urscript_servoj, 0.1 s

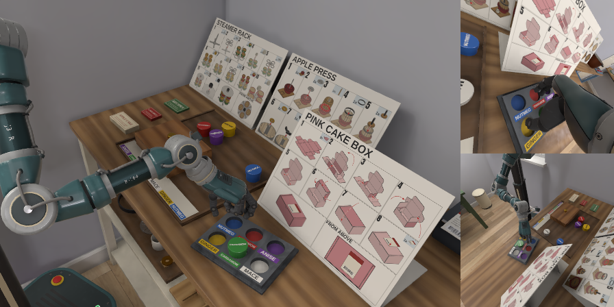R joints -30 31 44 105 19 -66 36, 269 -600 81, -1 -4 -100, 50 -86 2, 61, tips 15 9 124, 24 85 126, 6 85 125, -10 41 66, -22 39 60. Torso joints 802. Base. Camera -353 -976 812, 68 42 -60, 53 -85 1
servoj([-0.5312, 0.5338, 0.7689, 1.8283, 0.3353, -1.1570, 0.6236])
rq_move(92)
set_thumb([0.015, 0.009, 0.124])
set_index([0.024, 0.085, 0.126])
set_middle([0.006, 0.085, 0.125])
set_ring([-0.010, 0.041, 0.066])
set_little([-0.022, 0.039, 0.060])
set_torso([0.802])
set_base([0.000, 0.000, 0.0000])

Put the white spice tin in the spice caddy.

servoj([-0.4298, 0.5325, 0.6353, 1.9154, 0.2304, -1.2923, 0.7293])
rq_move(91)
set_thumb([0.014, 0.009, 0.124])
set_little([-0.021, 0.039, 0.060])
set_torso([0.801])
set_base([0.000, 0.000, -0.0002])
